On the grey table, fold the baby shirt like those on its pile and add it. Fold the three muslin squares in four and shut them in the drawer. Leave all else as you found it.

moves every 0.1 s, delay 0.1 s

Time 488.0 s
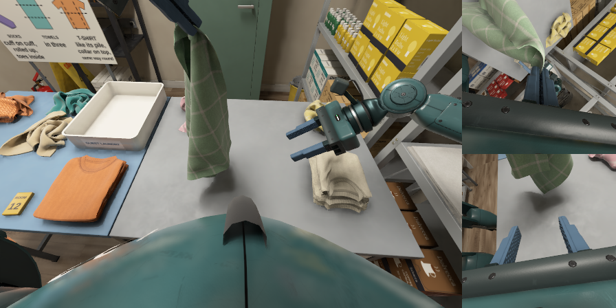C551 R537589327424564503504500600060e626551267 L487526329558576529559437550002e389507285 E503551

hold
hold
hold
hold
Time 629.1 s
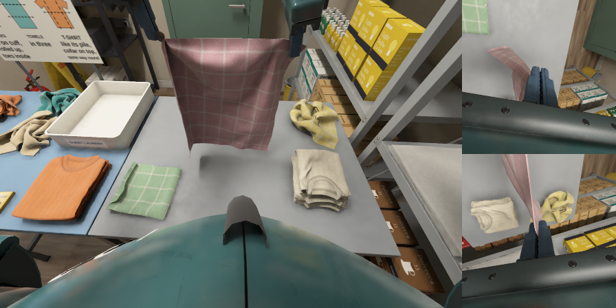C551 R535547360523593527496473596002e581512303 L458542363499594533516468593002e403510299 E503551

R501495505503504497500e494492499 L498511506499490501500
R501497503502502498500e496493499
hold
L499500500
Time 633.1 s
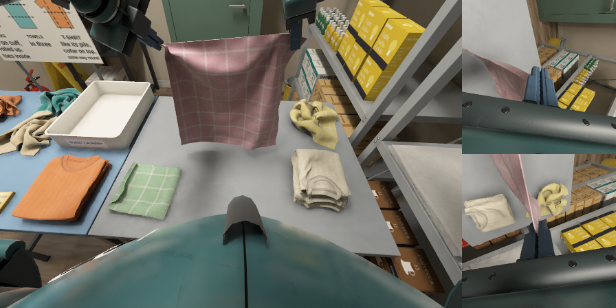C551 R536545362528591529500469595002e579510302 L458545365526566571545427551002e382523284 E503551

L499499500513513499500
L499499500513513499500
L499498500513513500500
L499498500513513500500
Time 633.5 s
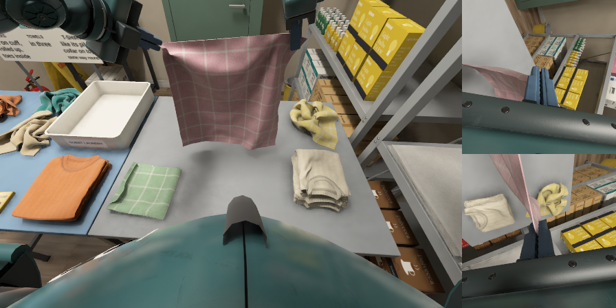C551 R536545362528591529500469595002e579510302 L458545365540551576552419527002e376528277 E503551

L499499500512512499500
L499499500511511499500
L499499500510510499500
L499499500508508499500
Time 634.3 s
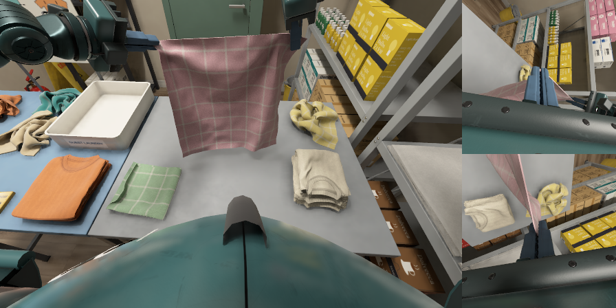C551 R536545362528591529499469595002e579510302 L457544365560532574554416492002e373533270 E503551

hold
hold
hold
hold
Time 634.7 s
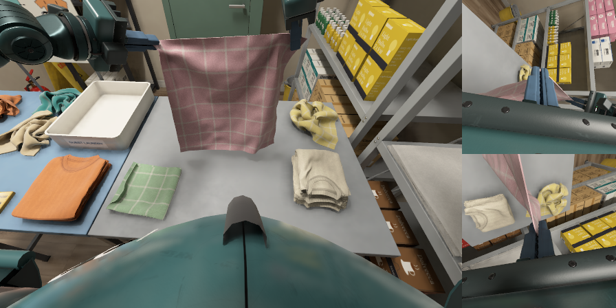C551 R536545362528591529499469595002e579510302 L457544365560532574554416492002e373533271 E503551

hold
hold
hold
hold
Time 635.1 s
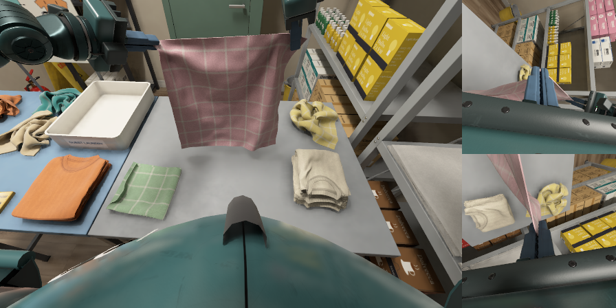C551 R536545362528591529499469595002e579510302 L457544365560532574554416492002e373533271 E503551

hold
hold
hold
hold
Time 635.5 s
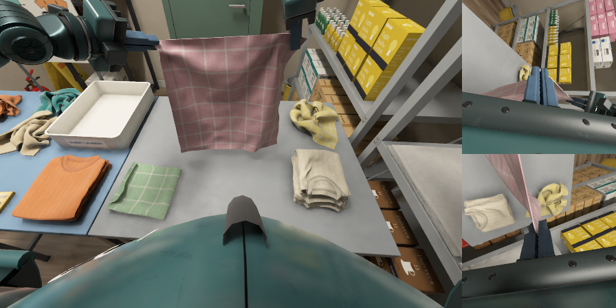C551 R536545362528591529499469595002e579510302 L457544365560532574554416492002e373533271 E503551

hold
hold
hold
hold
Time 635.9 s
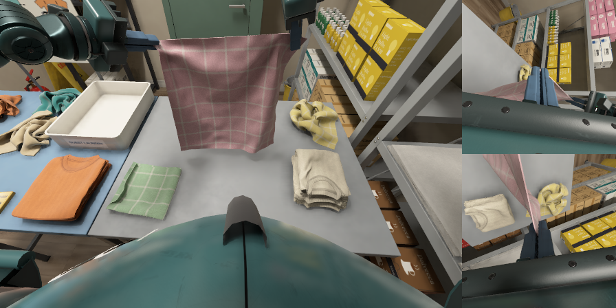C551 R536545362528591529499469595002e579510302 L457544365560532574554416492002e373533271 E503551

hold
hold
hold
hold
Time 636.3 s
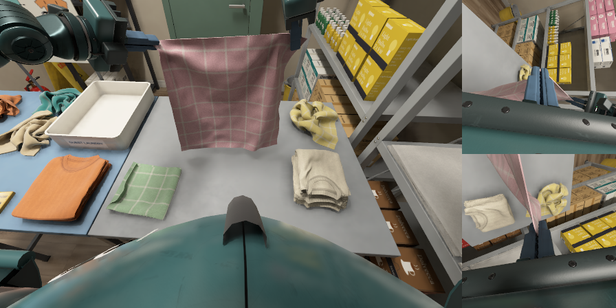C551 R536545362528591529499469595002e579510302 L457544365560532574554416492002e373533271 E503551

hold
hold
hold
hold
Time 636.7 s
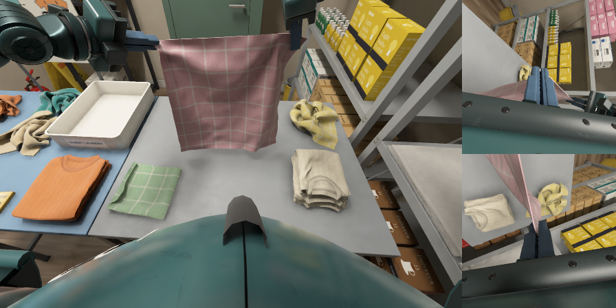C551 R536545362528591529499469595002e579510302 L457544365560532574554416492002e373533271 E503551

hold
hold
hold
hold
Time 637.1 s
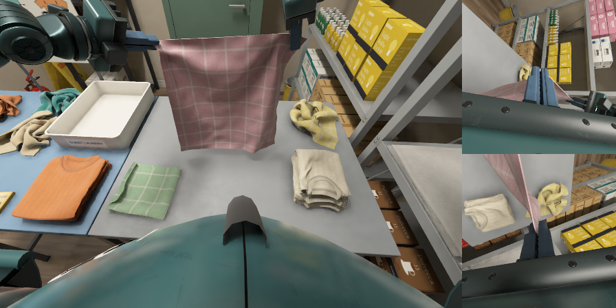C551 R536545362528591529499469595002e579510302 L457544365560532574554416492002e373533271 E503551

hold
hold
hold
hold
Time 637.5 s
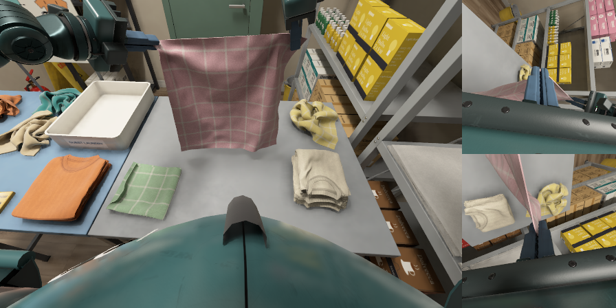C551 R536545362528591529499469595002e579510302 L457544365560532574554416492002e373533271 E503551

hold
hold
hold
hold
hold
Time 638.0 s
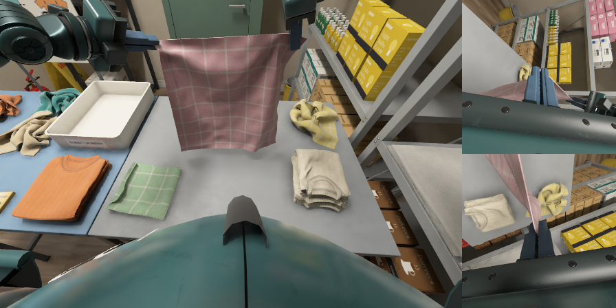C551 R536545362528591529499469595002e579510302 L457544365560532574554416492002e373533271 E503551

hold
hold
hold
R500502499 L500500499
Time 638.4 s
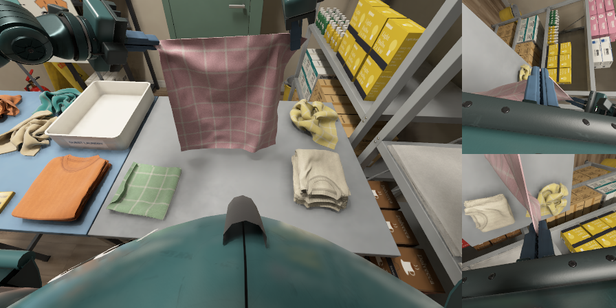C551 R536545362528591529499469595002e579510302 L457544365560532574554416492002e373533271 E503551

R500505499
R501507498499501500500 L501501498
R501507498 L501502498
R501507498499500500500 L501502498
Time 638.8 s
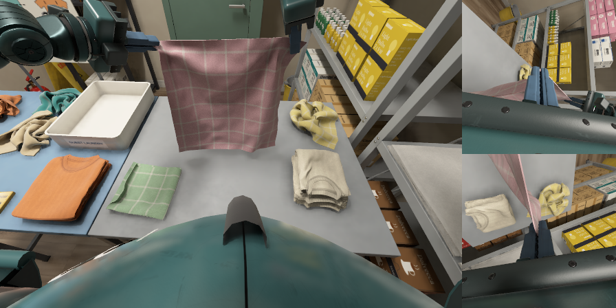C551 R536548361529591528500470596002e580511303 L457545365560532574554416492002e372533270 E503551

R501507497 L501502497
R501506497499500501500 L500502497
R500505497 L500503496
R500504496499500500500 L500504496
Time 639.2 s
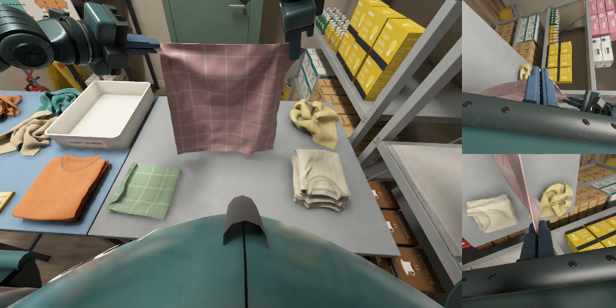C551 R536551360528592527500472596002e581512303 L458546363560532574554416492002e372534269 E503551

R500504494 L499504495499500500500
R500504494499501500500 L499504494498500500500
R500504494498501500500 L500505493498500500500
R500504493e502496498 L500505493498500500500
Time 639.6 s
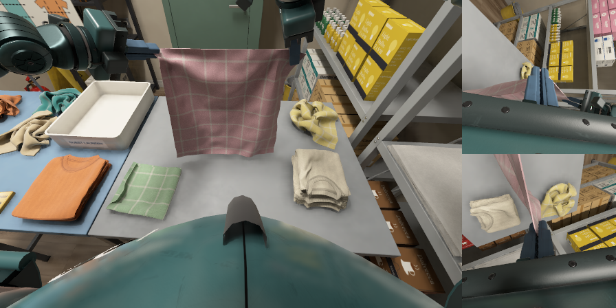C551 R536552357529592525500474596002e582513303 L457548360560534573554416495002e371534268 E503551

R499504492499500500500e503494497 L499505493497501500500
R500504491498500500500e503494497 L499504491497501501500
R500504491e503495497 L499503490497501501500
R500503490498501501500e504497497 L500503489497501501500
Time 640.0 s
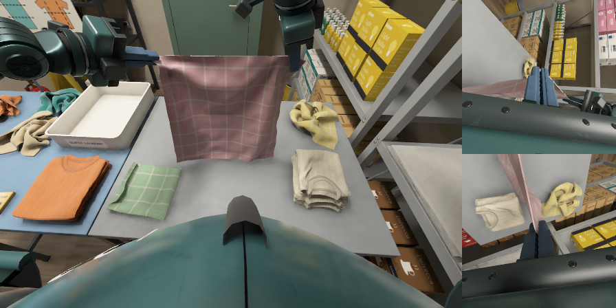C551 R536554354529593524500475597002e583511301 L457550357560537571554416497002e370534266 E503551

R499503488498501501500e504499498 L500503488496502501500
R500503487498501500500e504497497 L499503488495502501500
R500503486497500500500e503494496 L499503487495502501500
R499503485497500500500e503492495 L499503486494502501500
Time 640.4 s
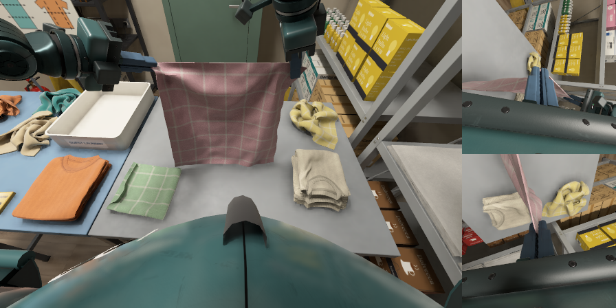C551 R536555349528594520501479598002e585509300 L457551352562542566556417502002e370534263 E503551

R499503485497501500500e503494496 L499503485494502502500
R500504485497501500500 L499504485494502502500
R500504485497501500500 L500504485494502502500
R500505484497501500500 L500505485493502503500
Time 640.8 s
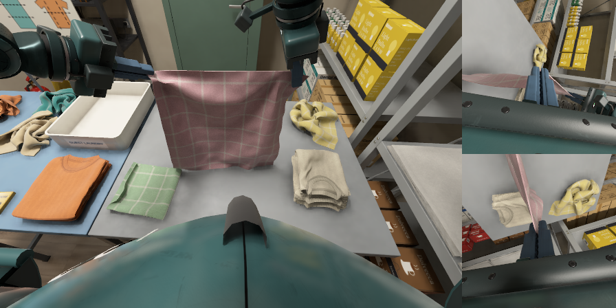C551 R535557342528594516502482598002e586508299 L457553345562550561558419507002e369534260 E503551

R500505484497500500500 L499505485493502504500
R499506484497500500500 L499506484493502504500
R499506484496501501500e502495497 L499506484492502504500
R500507483496501501500e502490494 L499507483492503505500
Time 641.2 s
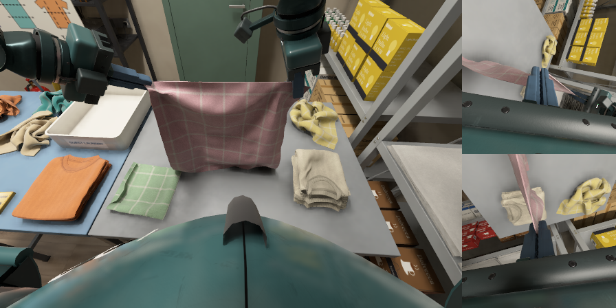C551 R535560335528595512502487599002e588508298 L456555338561559553562423514002e368534259 E503551

R500507483496501500500e502494496 L499507483492503505500
R499508483496501500500e502500499 L499508483491503505500
R499508483496500500500 L499508483491503506500
R500509482496500500500 L499509482492503506500
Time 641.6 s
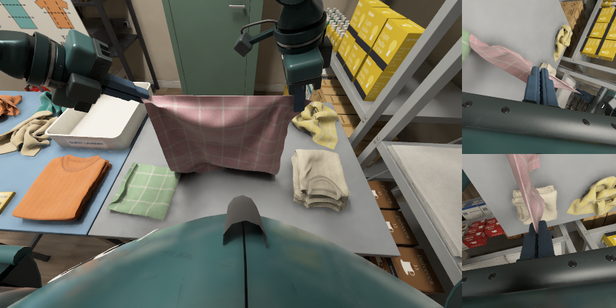C551 R535563327528596506503493600002e589507297 L456559330558571540570431521002e369534259 E503551

R500510481496501500500 L499510482493502506500
R499511481495501500500 L498511482493502506500
R499511481495501500500 L499512481492503506500
R499512481495501501500 L499512480492503506500
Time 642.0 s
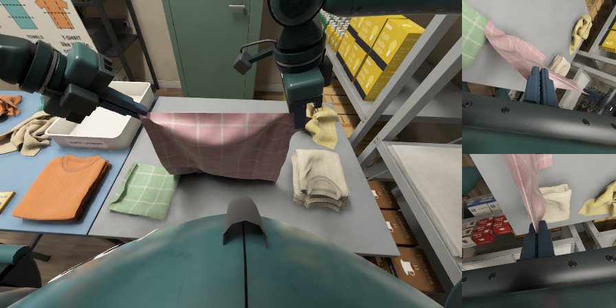C551 R534568319528596500504499600002e590509297 L456564322553579530576440525002e369534260 E503551

R500513481495501501500 L499513480492503506500
R500513481496501500500 L499513481492503506500
R499513481496501500500e501503501 L499514482492503507500e502495504
R499513482495500500500e501503501 L498513482492503507500
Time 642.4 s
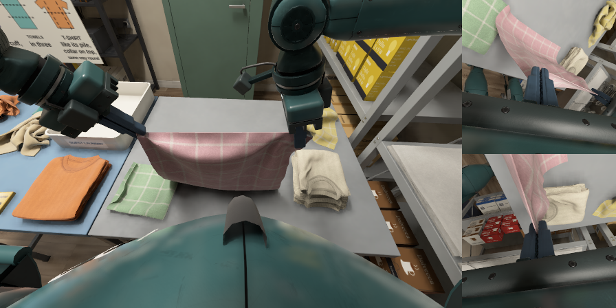C551 R534573312527596494506505600002e591511298 L456569315547586520581449528002e369533261 E503551

R500513482495500500500 L499512483492503506500
R499513483496501500500 L499513483491503506500
R499513483496501501500 L499514483491502506500
R500514482496500501500 L499515483490502506500
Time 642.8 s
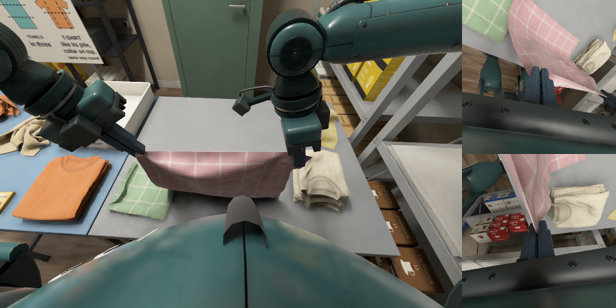C551 R534579304527596488506511599002e592514299 L455574307540591507586460530002e370532264 E503551

R500515482496500500500 L499515483489502506500
R500515482496501500500 L498515483489502506500
R499515483496501500500 L498514484489502505500
R499513484496501500500 L499513485490502505500
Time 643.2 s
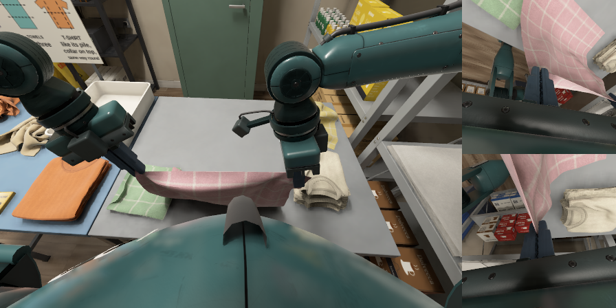C551 R533585296527595483507516598002e592517300 L455581300533594491590471533002e372532268 E503551

R500512486497500500500 L499512487491502505500
R500510488497500500500 L499510489492501504500
R500508491e499502501 L499508491494501504500
R500505495 L499505495
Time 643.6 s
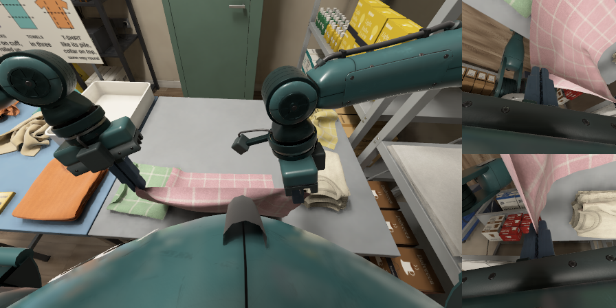C551 R533590291527594479507520598002e591520301 L455585295527594479592481534002e373532272 E503551

L500501498499500501500
L500500500
R500500500
hold
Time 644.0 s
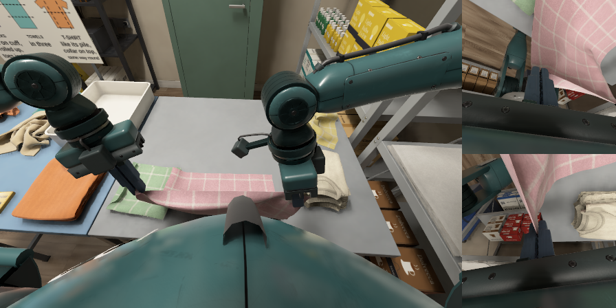C551 R533590291527594479507520598002e591519301 L455586295527594478592482534002e373532272 E503551

hold
hold
R500504500498500501500 L499504500501498501500
R499510500497501501500 L498509499501495502500
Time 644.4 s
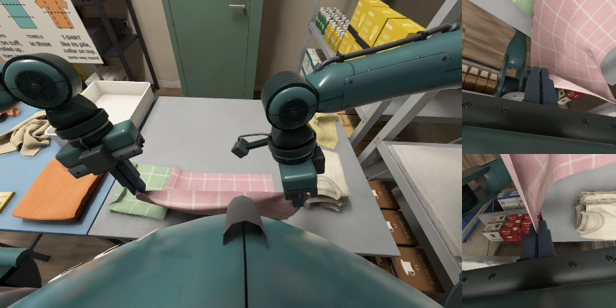C551 R533591291526594478507521598002e591520301 L455586295526594479592482535002e373532272 E503551

R499514500497501501500 L498513499502492503500
R498515500497501501500 L498516499502491504500
R498516500497501502500 L498517499503490504500e499499498
R498517500496500502500 L497517499503489504500e500500498
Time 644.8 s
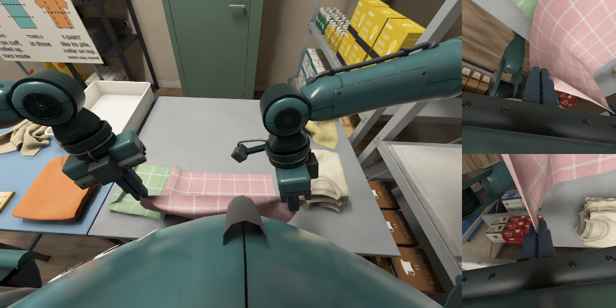C551 R532597291524593473508526596002e591525302 L454593294524596485587485546002e373533271 E503551

R499516500496500502500 L497515499503489504500
R499515500496501501500 L498514499503489504500
R499512502496501501500 L498512502503489504500
R499510505496501501500 L498511505502490503500
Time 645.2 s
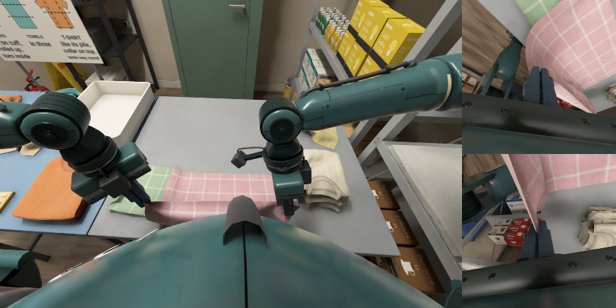C551 R532603291522592468508531595002e590530303 L453599294521598493580487559002e373535271 E503551

R499509509495501501500 L498510510502490503500
R499508512495501501500 L498509515503489503500
R499507516495501501500 L498509518503488503500
R498507518495501501500 L498509520502488503500
